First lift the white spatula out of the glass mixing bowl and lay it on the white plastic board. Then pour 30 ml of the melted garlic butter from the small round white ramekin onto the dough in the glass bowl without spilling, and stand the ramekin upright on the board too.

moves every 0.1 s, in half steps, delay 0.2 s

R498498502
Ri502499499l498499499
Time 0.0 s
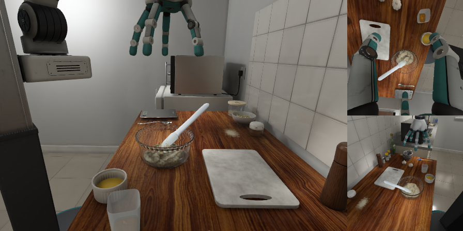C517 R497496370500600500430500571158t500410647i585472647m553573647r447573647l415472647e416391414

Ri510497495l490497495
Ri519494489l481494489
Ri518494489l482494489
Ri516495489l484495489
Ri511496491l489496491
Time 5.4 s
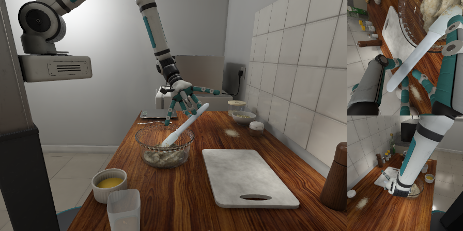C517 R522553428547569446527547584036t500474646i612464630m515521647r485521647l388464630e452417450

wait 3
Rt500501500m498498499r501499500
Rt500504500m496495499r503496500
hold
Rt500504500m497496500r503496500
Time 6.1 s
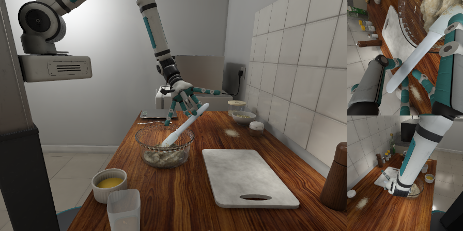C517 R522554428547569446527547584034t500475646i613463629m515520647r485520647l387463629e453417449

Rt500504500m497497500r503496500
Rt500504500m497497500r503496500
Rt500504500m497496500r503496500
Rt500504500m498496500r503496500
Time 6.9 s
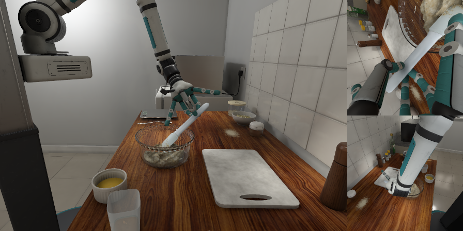C517 R522554428547569446527547584013t500485646i613463629m508511647r492512647l387463629e453417449

Rt500507496i499501501m496494496r505493496l501500501
Rt500518488i497501503m491487489r511484489l503501503
Rt500527480i494502505m486481482r516479483l506502506
Rt500527479i494502505m485481482r515479482l507503506
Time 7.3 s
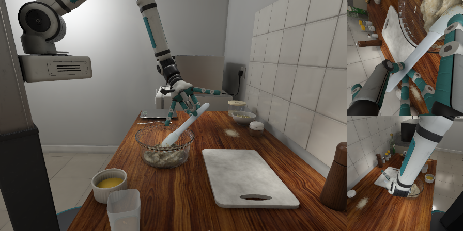C517 R522554428547569446527547584007t500486646i612464630m506508647r493510646l387463629e453417449

Rt500525481i494502505m485483484r514481484l507503506
Ri494502505l506502505
Ri494502505l506502505
Ri494502504
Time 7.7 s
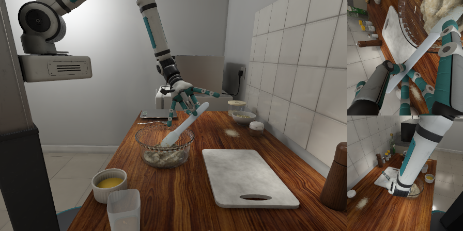C517 R522554428547569446527547584002t500490644i606466636m506505645r495507645l395466636e453417449

hold
hold
R500492500499500504500i496501502m485484484
R502486500497500508500i495502503r513481484
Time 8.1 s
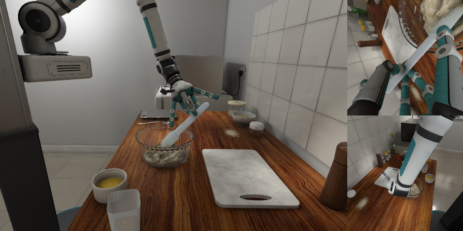C517 R522554428547569446527547584002t500489644i598468640m506505645r495507645l400468640e453417449

R506476499494500511500
R511466498491500517500i495501502m485485485
R520452491488498520500
R528446481488496522500i497501501r514483484
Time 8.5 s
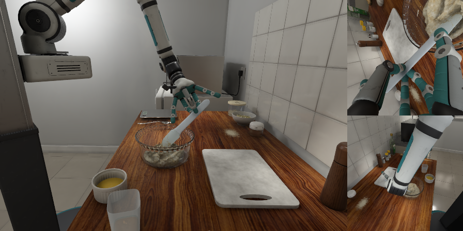C517 R523550428542571443524552582001t500489644i594470643m505505644r494506644l400468640e452416449

R537446464488494522500i498501501
R548450448488490522500
R556460435488488520500
R562470428491488519500
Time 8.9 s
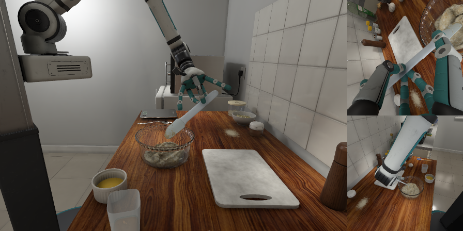C517 R530539422533571438511562578001t500489644i590471644m505506644r494505644l400468640e450413446

R564482424491488517500
R564492424491486517500m487485486r516484484
R560504427491486517500
R557516431491486517500
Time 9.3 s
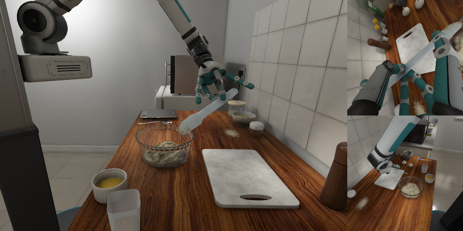C517 R544534407529571436495568573001t500489644i589471645m505506644r494505644l400468640e454416438

R549532440491486517500
R541550451491488517500
R533568461491488517500
R528582466491486517500
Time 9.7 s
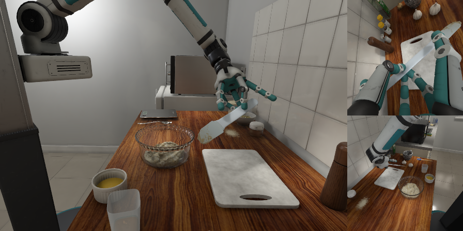C517 R556539392525571434479570568001t500489644i589471645m505506644r494505644l400468640e462426432

R526588470491486515500
R523588472493488515500
R519578475494488513500
R513562482494490511500
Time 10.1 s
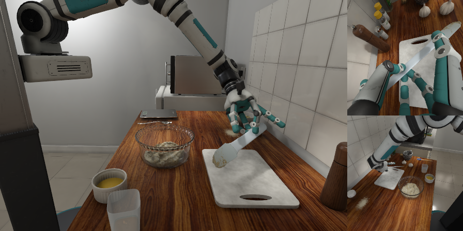C517 R563558385522570432463570561001t500489644i589471645m505506644r494505644l400468640e471444428

R508542489497494508500r517485484
R505524493499496504500
R501510496
Rm487485486r514483484
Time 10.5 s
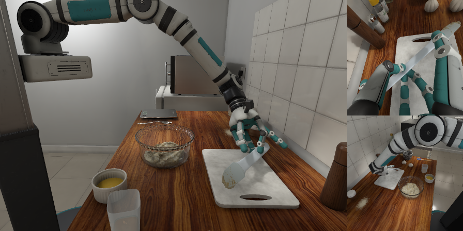C517 R566570381520570431455569556001t500489644i589471645m505506644r494506644l400468640e475459426

hold
hold
hold
hold
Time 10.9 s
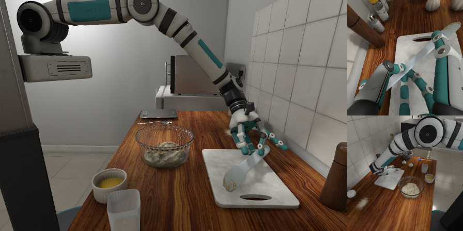C517 R566571381521570431454569556001t500489644i589471645m505506644r494505644l400468640e475461426

R498496502
R498494502t500524482m488486487r515482483
hold
R498496502
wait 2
R498500500
R498504500m488486488r515482482
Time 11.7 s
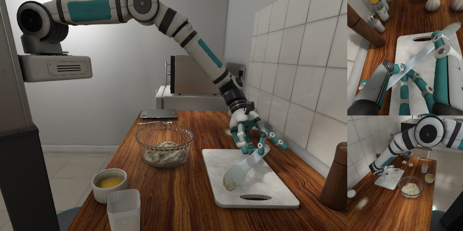C517 R566571381521570431454569556001t500489644i589471645m505506644r494505644l400468640e475461426

R496512499
R496518499
R496522499498498502500
R498522500m488487488r516481481
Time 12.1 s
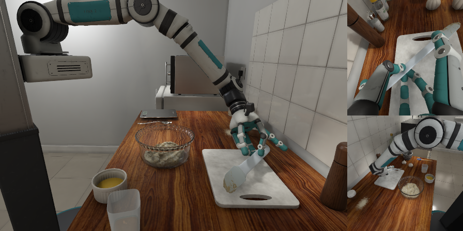C517 R566572381521570431454569556001t500489644i589471645m505505644r494505644l400468640e475462426

R498520500
R496518499
R498510500
R498506502
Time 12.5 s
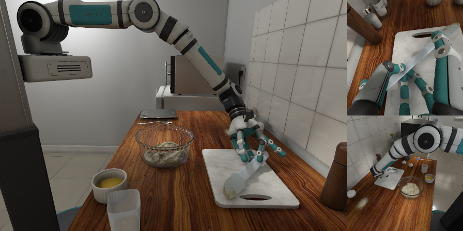C517 R566578381520569431453569555001t500489644i589471645m505506644r494505644l400468640e476467426

R498502502
hold
Rt500524483m488488489r516480480
hold
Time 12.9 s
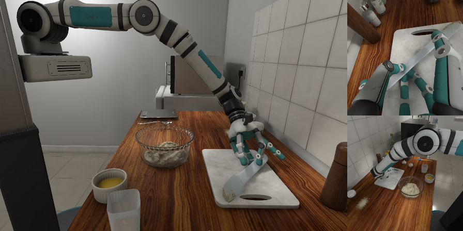C517 R566580381521569431453569555001t500489644i589471645m505505644r494505644l400468640e476469426

Rt500518487m491491492r513484485
Rt500507496m497497498r505494496
Rt500500499m500501500r500501500
R496496499t500500499
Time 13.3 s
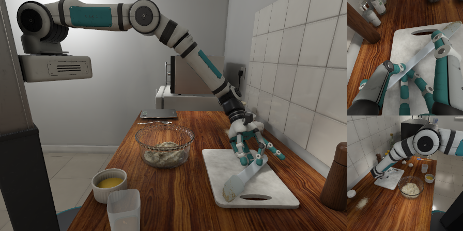C517 R566580381521569431453569555002t500489645i589471645m505505644r494505644l400468640e476469426

R496494499502502498500t500500499m500500499r500500499
R498492500504502501500m500500499r500500499
R498492500507500505500t500499499m501502499r499501499
R496494501512500510500t500493499i508497496m505507500r496506500l496499497
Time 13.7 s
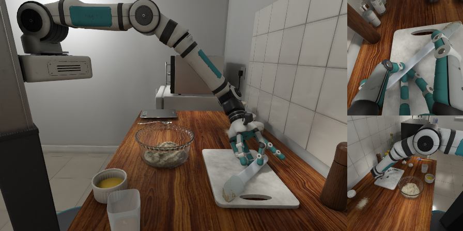C517 R566579381521570431454569556007t500486646i589471645m506507645r493508645l400468640e476469426

R496492501516500513500t500487500i515495491m509513501r494510501l494498495
R496492501518500513500t500486501i515495490m511515502r492513502l490497492
R495492503520500514500t500487502i513496491m509513502r492513502l492497493
R495492503520500516500t500489501i509497493m507510501r492512501l493498494
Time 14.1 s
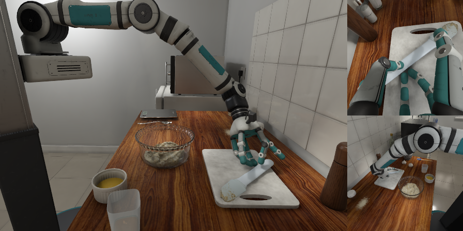C517 R566579381516576437449561561020t500479645i597468641m510514645r489513645l398467638e476467425

R496494501518500515500t500489501i507498495m506509501r493511501l496498496
R496496501516500513500t500489500m506509500r493510500
R493494503512500510500t500489500m507509500r493510500
R493492505507500505500t500491500i501500499m506508500r493510500l499500499
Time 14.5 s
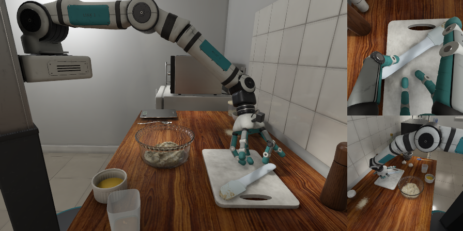C517 R565578382507585448443546568054t500463646i610464631m521528646r480527647l389464631e476468422

R493490505504500503500t500496500r494509500
R493480507r495508500
R493464507r498504500
R490444508r500499500
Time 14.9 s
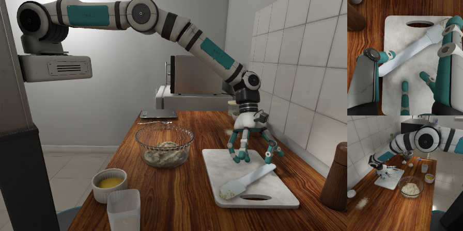C517 R564577383502589454441538571078t500452647i611464631m527537647r473538646l387463629e476469420

R488434510r501498500
R490444508r501498500
R493462507
R495480503r501499500
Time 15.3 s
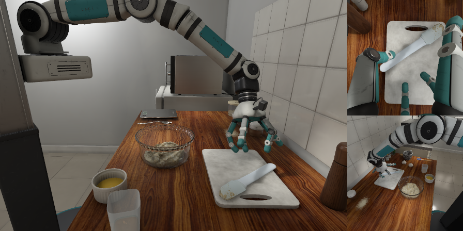C517 R563567385502589454441539571081t500452647i611464631m528538647r471540646l387463629e474458421

hold
hold
hold
Rt500498501i501499499m501502501r499501501l501500501
Rt500488503i495501504m507510503r493510503l507502506
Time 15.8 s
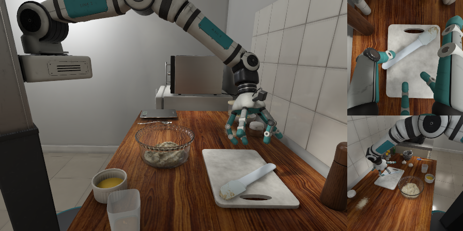C517 R562562386502589454441538571080t500452647i611464631m528538647r472539646l387463629e474453422

Rt500475503i485505511m516522503r484522503l517506513
Rt500469501i478507514m521529500r480528500l523508515
Rt500473498i480507511m517524497r483524497l520507512
Rt500484497i488504506m510514496
Rt500490497
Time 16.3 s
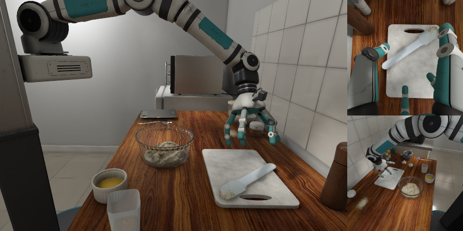C517 R562562386502589454441538571141t500422650i594469643m546564650r454564650l406470643e474454422

hold
Rt500499499l501500500
R494496499500502498500t500509500i496501500m498497500r502497500l504501500
R486492498502502498500t500513500i493502500m496494500r504494500l507502500
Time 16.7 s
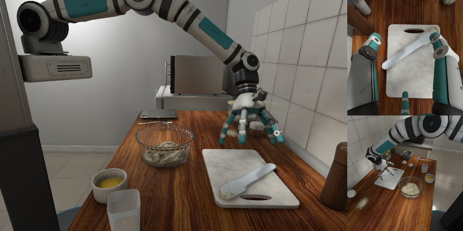C517 R562562386502589454441538571158t500409647i586472647m553573647r448573647l414472647e474454422

R473486493504504499500t500511500i491503500m494492500r505492500l509503500
R458480486505506497500t500508500i491503500m494492500r505492500l510503500
R440476481507510495500t500505500i490503500m494492500r506492500l510503500
R425470478511512496500t500504500i490503500m494492500r506492500l510503500
